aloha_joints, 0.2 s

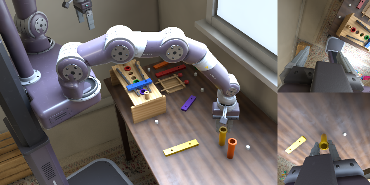R joints 33 73 12 56 0 38 -79, 487 -468 826, 0 0 -100, 71 -70 0, 33. L joints 24 5 28 113 0 34 -24, 346 311 1064, 0 0 -100, 0 -100 0, 94. Torso joints 793. Base. Camera -196 -965 1743, 40 64 -65, 80 -60 -10
[0.410, 0.087, 0.489, 1.976, 0.002, 0.589, -0.412, 1.00, 0.580, 1.280, 0.218, 0.982, 0.001, 0.655, -1.372, 0.35, 0.793, 0.000, 0.000, 0.000]

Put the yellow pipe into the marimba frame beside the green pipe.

[0.412, 0.087, 0.489, 1.976, 0.003, 0.588, -0.414, 1.00, 0.544, 1.138, 0.268, 1.115, 0.001, 0.617, -1.336, 0.24, 0.794, 0.000, 0.000, 0.000]
